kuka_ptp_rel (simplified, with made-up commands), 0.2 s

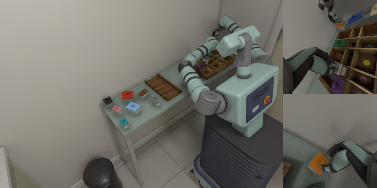R joints 77 62 -24 40 82 -89 32, 676 -545 93, -11 4 -99, 93 -34 -12, 36, tips 13 15 105, 20 63 105, 6 64 105. L joints 110 4 -66 69 81 -90 86, 516 -237 118, 4 -1 -100, -86 51 -4, 7, tips 12 -29 104, 20 -48 105, 5 -49 105. Torso joints 152. Base. Camera -300 809 978, 65 -35 -68, -57 -81 -13

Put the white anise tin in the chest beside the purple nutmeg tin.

R: GRIP(35.5)
L: PTP_REL {A1 -0.67, A2 -0.16, A3 -0.60, A4 0.20, A5 -0.89, A6 0.34, A7 0.60}
L: GRIP(0.0)
